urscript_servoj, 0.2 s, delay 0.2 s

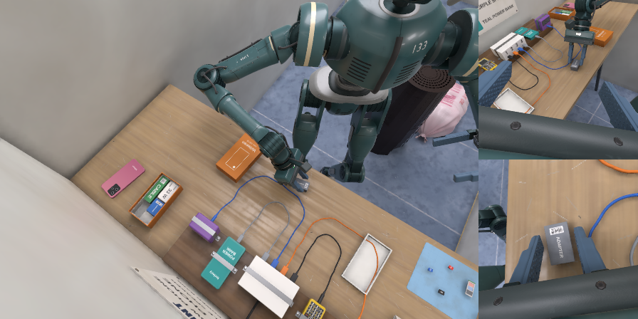R joints 38 66 -53 122 -97 58 -27, 393 -178 33, 17 54 -82, 95 -31 0, 40. L joints 35 33 -1 122 -79 88 -44, 398 126 287, 15 -92 -37, -94 -2 -34, 110. Torso joints 422. Base. Camera 740 -307 891, -43 -9 -90, -12 99 -4
servoj([0.6660, 1.1490, -0.9261, 2.1222, -1.6951, 1.0194, -0.4744]) # right
rq_move(163) # right
servoj([0.6127, 0.5793, -0.0199, 2.1281, -1.3846, 1.5341, -0.7711]) # left
rq_move(0) # left
set_torso([0.422])
set_base([0.000, 0.000, 0.0000])

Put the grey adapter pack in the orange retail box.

servoj([0.6639, 1.1522, -0.9253, 2.1243, -1.6966, 1.0166, -0.4707]) # right
rq_move(179) # right
